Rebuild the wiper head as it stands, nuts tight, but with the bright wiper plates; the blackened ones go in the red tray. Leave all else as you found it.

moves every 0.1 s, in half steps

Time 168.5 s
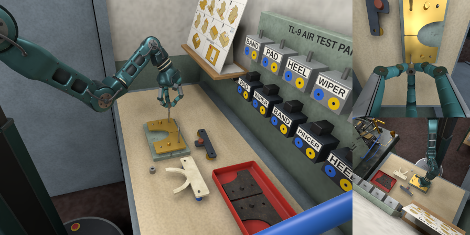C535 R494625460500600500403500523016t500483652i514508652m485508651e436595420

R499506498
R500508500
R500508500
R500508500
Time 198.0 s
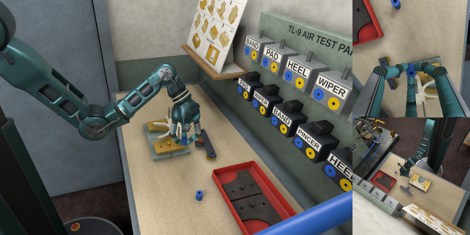C535 R508628409501600500412501548016t500483652i514508652m486508652e438603395

R482440571
R479458585
R475478590
R474494595
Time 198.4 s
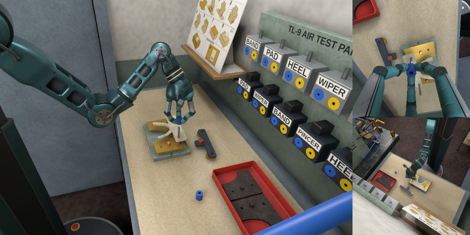C535 R503620427501600500412501548016t500483652i514508652m486508652e441599405

R475502596
R475506596
R475508590
R477508586
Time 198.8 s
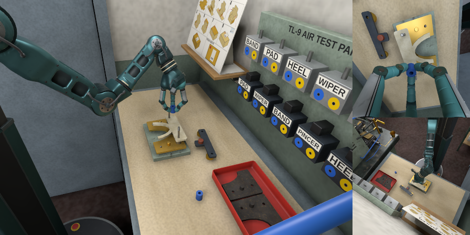C535 R497621448500600500412500548016t500483652i514508652m486508652e439595416

R481506575
R485504558
R489506539
R493512522
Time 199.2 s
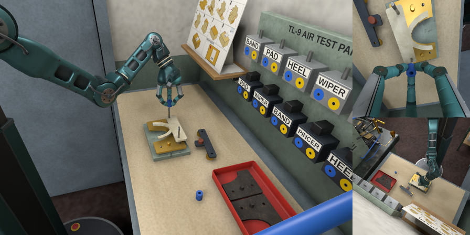C535 R494623459500600500412500548016t500483652i514508652m486508652e438592423

R496514511
hold
hold
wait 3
R500502500
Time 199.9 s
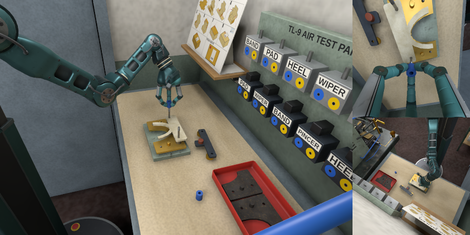C535 R494624460500600500412500548016t500483652i514508652m486508652e437592423

R501506502
R501510502
R500510500
R499510498
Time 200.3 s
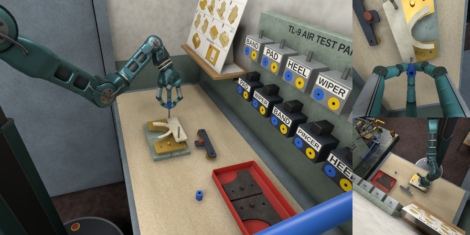C535 R494626460500600500412500548016t500483652i514508652m486508652e437592423

R500508500
R500504500
hold
hold
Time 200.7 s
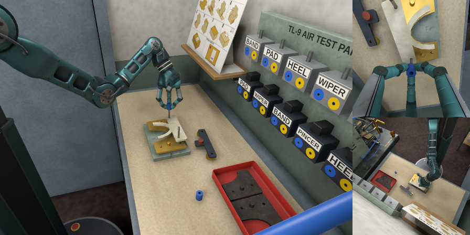C535 R494627460500600500412500548016t500483652i514508652m486508652e437593423

R500518500
R500536500
R500546500
R500546500
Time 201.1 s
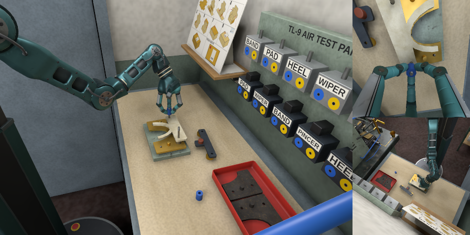C535 R494635460500600500412500548016t500483652i514508652m486508652e436594421

R500536500
R499524498
R499512498
hold
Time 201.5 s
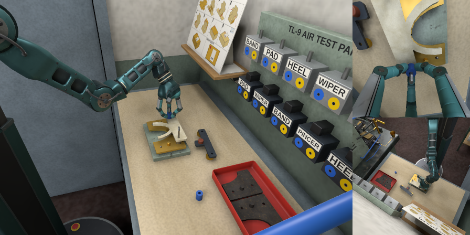C535 R494639460500600500412500547016t500483652i514508652m486508652e435595421

hold
R500502500t500504498i493496496m506496497
R500500500t500501499i498499499m502499499
Rt500499500i501500500m499500500
R500494500t500499500i501501500
R500478500t500498500i502501500m499501500
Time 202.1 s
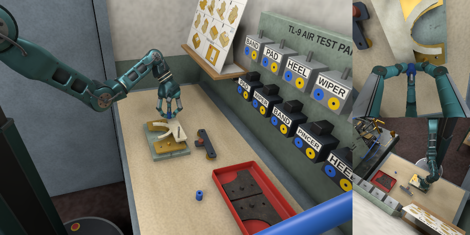C535 R494638460500600500412500548020t500481652i515509652m484509652e435595421

R502460499t500498500i502501500m498501500
R502438496t500494500i506503500m495503500
R502420490i506504500m494503500
R508414472t500495500
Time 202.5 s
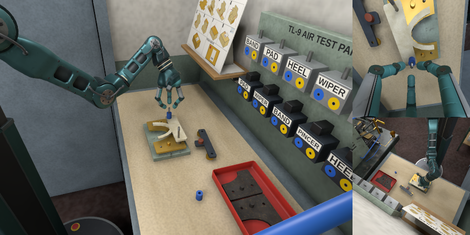C535 R494623459501600500412500547031t500476652i521512652m479512652e437593422

R513422448
R522450425
R526482408
R526510403t500500501
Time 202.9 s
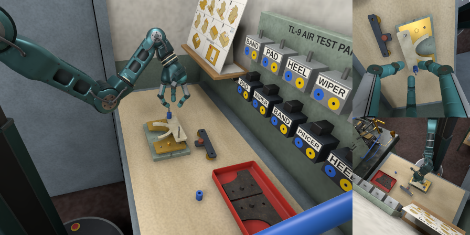C535 R499615442500600500412500548035t500474652i522513652m478513652e441594417

R526526403m499500500
R526534405
R525536407
R525538407
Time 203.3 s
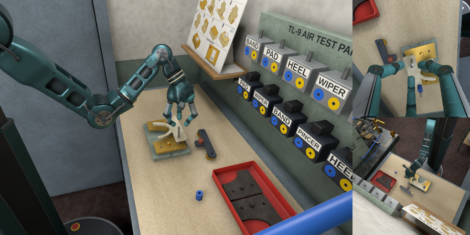C535 R505622421500600500412500547035t500474653i522513652m477513652e441599404

R528536407
R528536407
R525538407
R525536407
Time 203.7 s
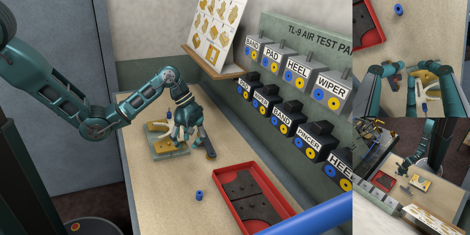C535 R511631400500600500412500547035t500474653i522513652m477513652e440603393

R525536407
R525536407
R525536407
R524534415
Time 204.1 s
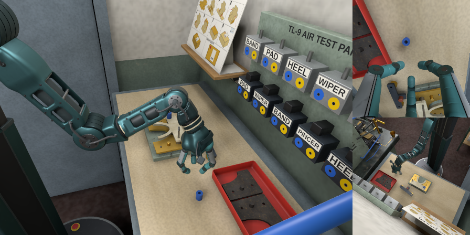C535 R517638380500600500412500548035t500474653i522513652m477513652e440604384

R521528426
R515520444
R510514462
R504506483
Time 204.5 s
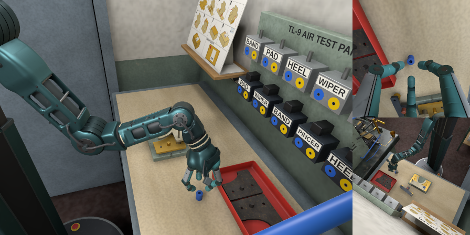C535 R520643369500600500412500548035t500474653i522513652m477513652e441603379

R502500496
hold
hold
hold
R500514500
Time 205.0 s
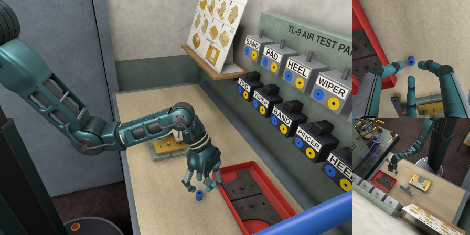C535 R521643369500600500412500548035t500474653i522513652m477513652e441603379

R500530500
R500540500
R502542499
R499536498
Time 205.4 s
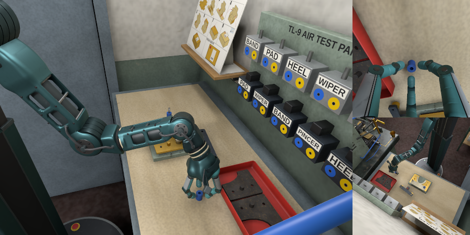C535 R521651369500600500412500548035t500474653i522513652m477513652e440604379

R499526498
R500514500
hold
hold
hold
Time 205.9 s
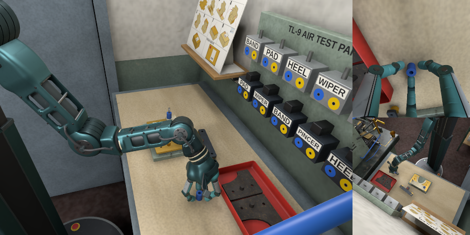C535 R520654369500600500412500548035t500474653i522513652m477513652e439604379

Rt500505500i496498500m504498500
Ri491495500m509495500
Rt500506499i495497500
Rt500505500i496498500m504498500
